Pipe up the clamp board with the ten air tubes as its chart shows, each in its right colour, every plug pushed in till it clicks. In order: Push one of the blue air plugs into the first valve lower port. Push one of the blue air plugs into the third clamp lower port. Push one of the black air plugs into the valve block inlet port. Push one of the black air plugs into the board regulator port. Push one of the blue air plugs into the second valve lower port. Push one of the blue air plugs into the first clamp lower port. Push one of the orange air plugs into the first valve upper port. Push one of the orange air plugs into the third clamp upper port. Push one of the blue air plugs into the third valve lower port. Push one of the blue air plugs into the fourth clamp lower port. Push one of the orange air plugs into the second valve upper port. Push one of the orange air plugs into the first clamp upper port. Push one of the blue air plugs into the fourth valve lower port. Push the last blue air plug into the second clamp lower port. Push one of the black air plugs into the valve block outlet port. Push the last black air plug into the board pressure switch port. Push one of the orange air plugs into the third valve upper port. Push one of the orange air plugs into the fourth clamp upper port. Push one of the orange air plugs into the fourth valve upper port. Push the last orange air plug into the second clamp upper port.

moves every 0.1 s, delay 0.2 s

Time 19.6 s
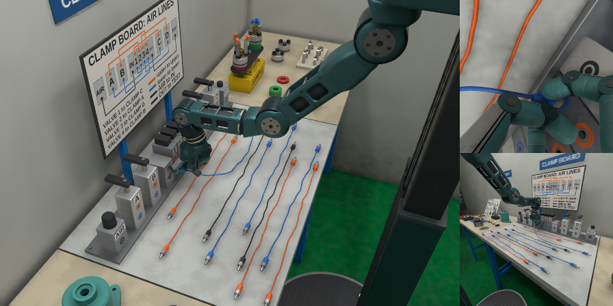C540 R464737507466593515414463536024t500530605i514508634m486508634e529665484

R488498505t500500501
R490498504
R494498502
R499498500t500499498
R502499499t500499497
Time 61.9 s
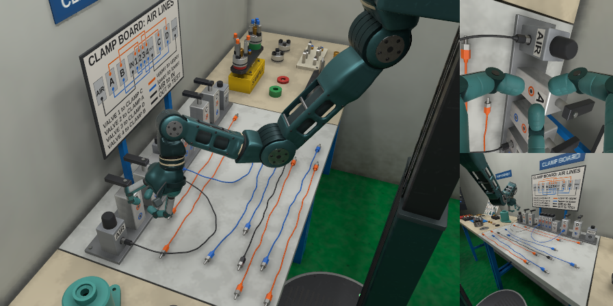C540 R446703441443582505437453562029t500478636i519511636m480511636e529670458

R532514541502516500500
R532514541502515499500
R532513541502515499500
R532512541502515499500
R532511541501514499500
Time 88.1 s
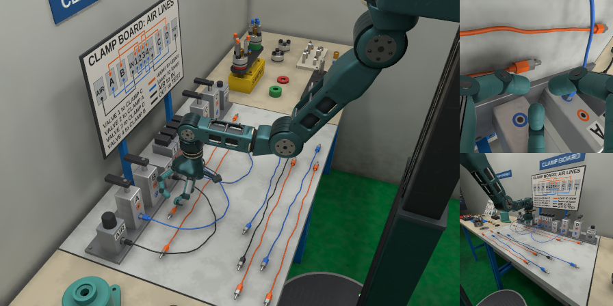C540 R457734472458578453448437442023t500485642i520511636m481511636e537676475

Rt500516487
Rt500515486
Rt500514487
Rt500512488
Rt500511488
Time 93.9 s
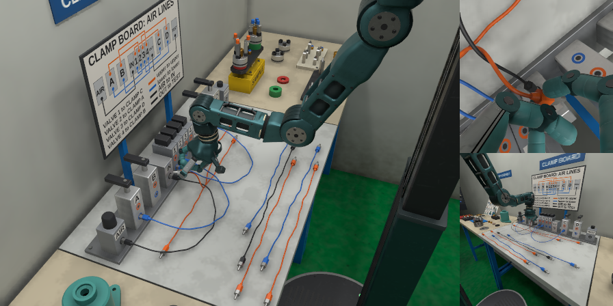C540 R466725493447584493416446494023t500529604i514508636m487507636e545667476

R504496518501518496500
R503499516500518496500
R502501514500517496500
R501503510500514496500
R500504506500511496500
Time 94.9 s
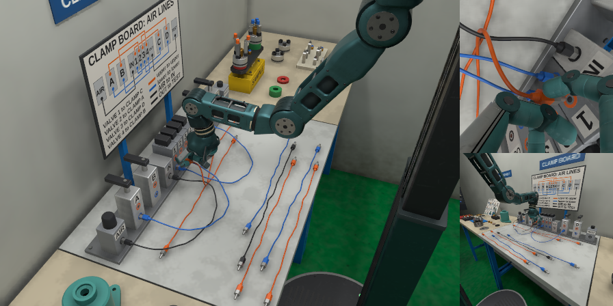C540 R468726505461591516416458534023t500529604i514508636m487507636e538663480

hold
R498500501500501501500
R495500502500502501500
R494500503
R493500503
R493500503
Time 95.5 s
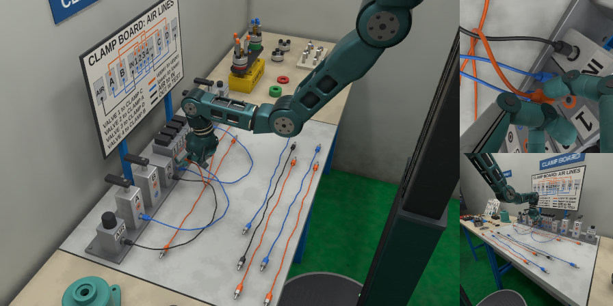C540 R467726506460590516417457535023t500529604i514508636m487507636e537663481

R492499503
R492499504
R491499504
R489499504
R488498505
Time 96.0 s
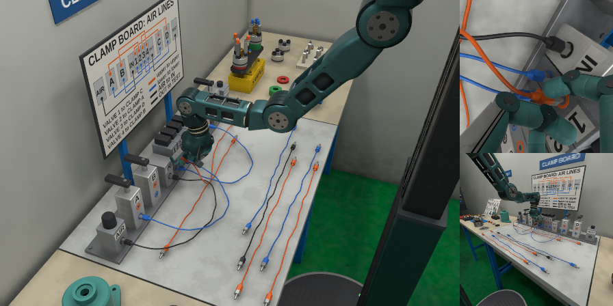C540 R464727507461591516416458535023t500528604i514508636m487507636e533660482

R486498505
R486498506t500500499
R488498505
R490497504
R494498502t500500501
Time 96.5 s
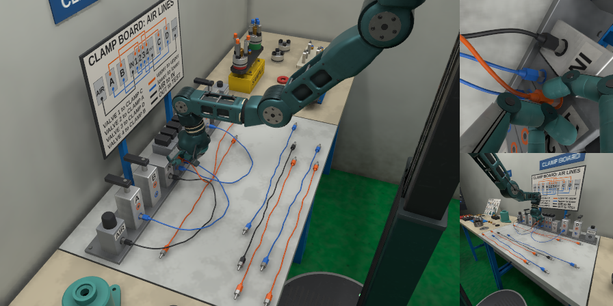C540 R461727508462591516416458535023t500529604i514508635m487507635e529657484

R499498500
R502498499t500501502
R503499499
R503499499
hold
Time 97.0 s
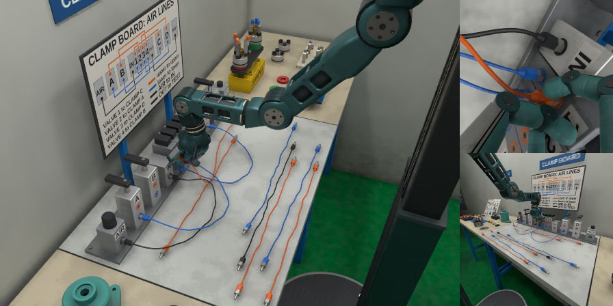C540 R461727508460590516417457535023t500529604i514508636m487507636e531659483

hold
hold
R503497498501500500500t500500499i495497497m505497496
R505494499501500501500t500499500i499500500m501500500
R509489501502503503500t500499501i501500500m499500500
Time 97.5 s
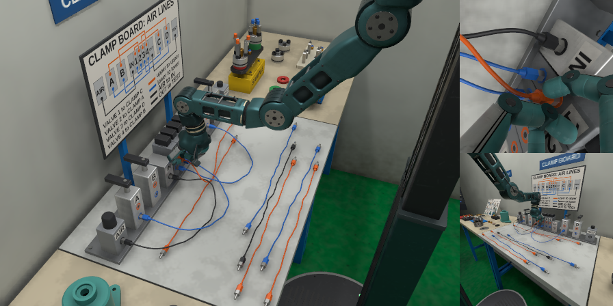C540 R462726508460590516417457535024t500530605i514508636m487507636e532659483

R513485506503506504500t500498502i501501499m499501499
R519483520503511505500t500496504i500500498m498501499
R522486533503515506500t500476520i506504500m493504500
R523489542503516505500t500461526i511506500m489506500
R523491546502515504500i509505500m491505500
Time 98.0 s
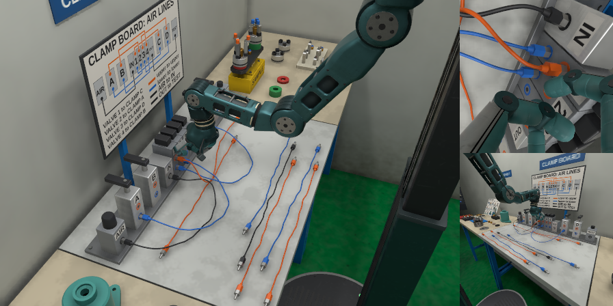C540 R468720514457587525424450542024t500526608i516509636m485508636e539663482

R523492548502514503500t500475511i504502500m496502500
R523493547502513502500t500485505i499500500m501500500
R522493547501513502500t500490504i497498501m503498501
R522492547501513502500t500494502i496498500m504498500
R522493548501513501500i496498500
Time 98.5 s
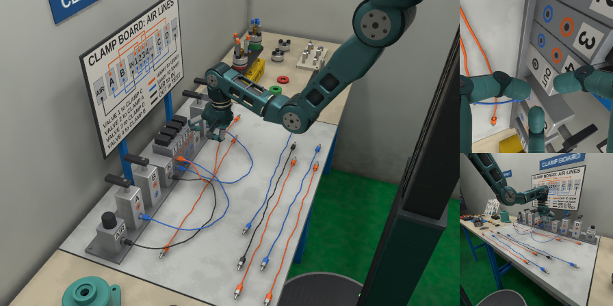C540 R480715539460583539441444558031t500482634i524514636m477513636e546666488

R522493548501513501500
R522493548501513501500t500499501
R522493548501513501500
R522494548501513500500
R522493548501514500500
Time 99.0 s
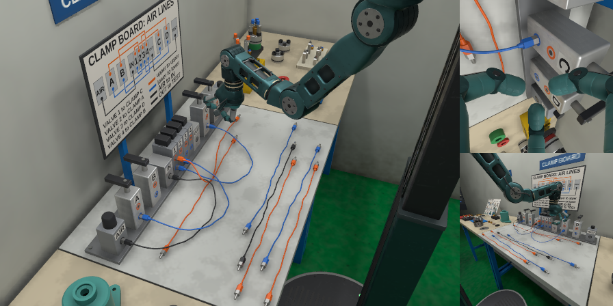C540 R492711564468582548458442570028t500478636i520511636m481511636e548662499

R521493547500516500500
R520493545500517500500
R515493533500514499500
R510493520500510498500
R505495508
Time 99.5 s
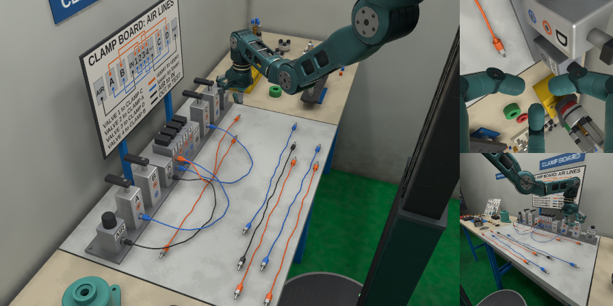C540 R504708589483581555478442579028t500478637i519511636m481511636e547652515

R502498502500502499500
hold
hold
hold
R500504500e501505499
R500511500e501512499
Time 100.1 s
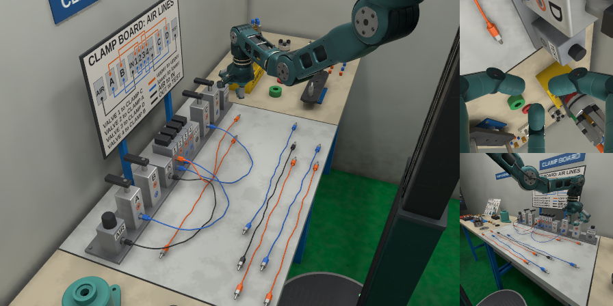C540 R506706593488582556483443580028t500478637i519511636m481511636e545648519

R500519499e500519499
R499524500e500522499
R499529500e500523500
R500527500e500523500
R500522500e501523499
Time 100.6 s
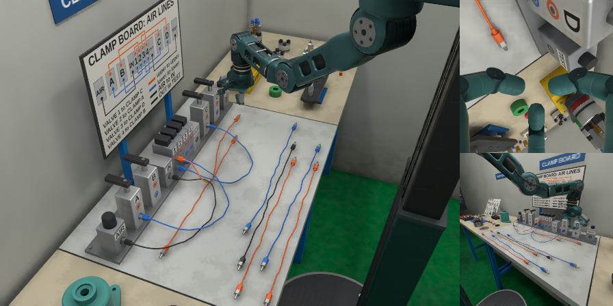C540 R506714592488582556483443580028t500478637i519511636m481511636e545655519

R500521500e501523499
R500522500e501523500
R500522500e501523500
R500520500e501523499
R500515500e501522499
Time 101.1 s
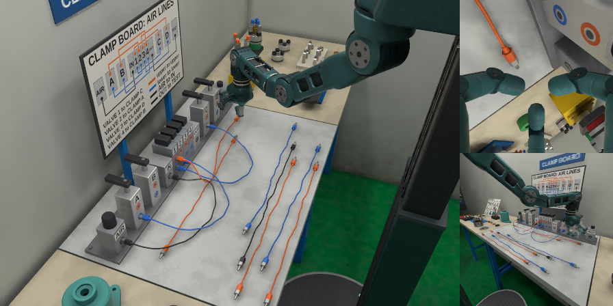C540 R506727593488582556483443580028t500478637i519511636m481511636e545667519

R500508500
hold
hold
hold
hold
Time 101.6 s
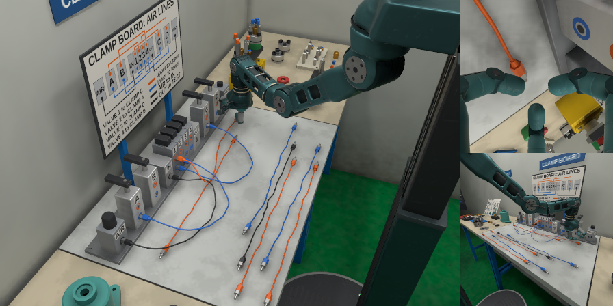C540 R506733593488582556483443580028t500478637i519511636m481511636e545675519

Rt500508505
Rt500507507
Rt500513499
Rt500519490
Rt500519489
Rt500518488
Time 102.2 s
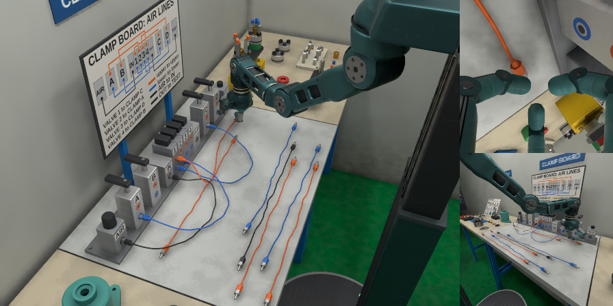C540 R506734593488582556483443580023t500486642i519511636m481511636e545675519

Rt500516486
Rt500515485
Rt500514486
Rt500512487
Rt500510489
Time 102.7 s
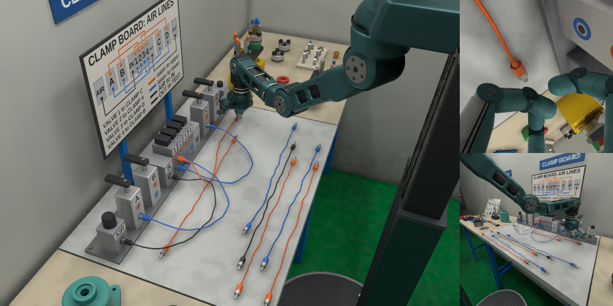C540 R506734593488582556483443580023t500515621i519511636m481511636e545675519

hold
R501502499500501500500
R504515497500505501500
R506529496500509501500t500501500
R504530497500507500500t500501501
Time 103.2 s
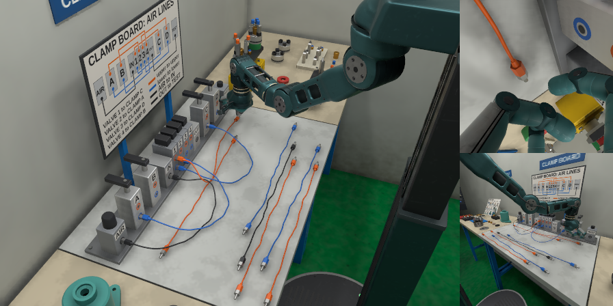C540 R506734592488582556483443580032t500529606i519511636m481511636e545675519

R500521499
R499512500
R499507500
hold
hold
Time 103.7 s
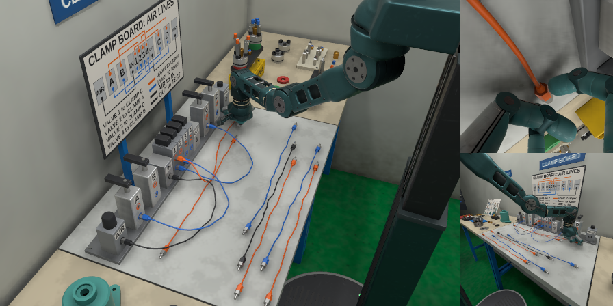C540 R508746591493582557490443581033t500530607i519511636m481511636e545675519

Rt500500499
hold
Ri494496502m506496502
Rt500500501
Rt500500501i489494492m511494492
Ri489493491m511494491
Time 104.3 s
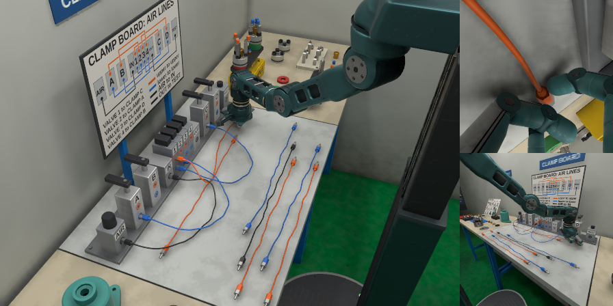C540 R507746591493582557490443581030t500530606i517510638m483510637e545674519

Ri491495493m510495493
Rt500499498
Rt500499497m509495495
hold
hold
